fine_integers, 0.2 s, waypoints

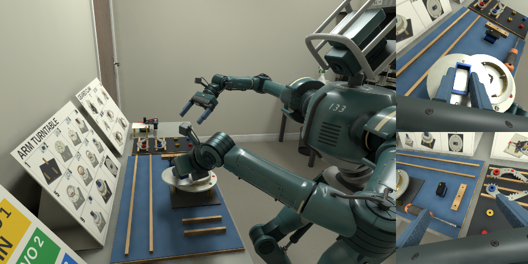R 491 -319 166, 67 37 -65, 49 -87 0, 110. L 575 53 129, 31 -71 -63, -92 -40 0, 25. Base. Camera 650 693 495, -17 -92 -36, -98 17 3
49129,-31899,16555,-25877,-6739,-12025,11000,57470,5309,12858,20698,-13535,9856,2526,0,0,0

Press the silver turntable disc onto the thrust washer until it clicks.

49117,-31906,16560,-25874,-6739,-12028,11000,55651,3309,12957,19297,-14905,9184,0,11,11,0
